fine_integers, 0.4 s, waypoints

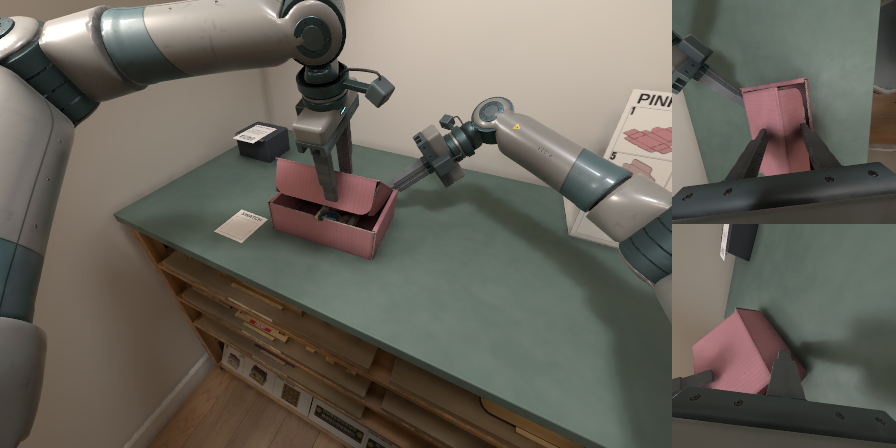R 703 25 48, -18 75 -64, 15 -62 -77, 0. L 587 109 140, 27 -6 -96, -94 20 -28, 60. Base. Head 12 40. Camera 138 18 423, 75 16 -65, 21 -98 0
70291,2490,4821,-22544,-2667,1228,0,58704,10936,13974,-18534,22893,-3274,6029,0,0,0,2114,7002

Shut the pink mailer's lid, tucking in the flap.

70276,2520,4800,-22545,-2678,1242,0,58485,11040,10891,-18503,22885,-3272,5981,-2,9,-2,2122,7003
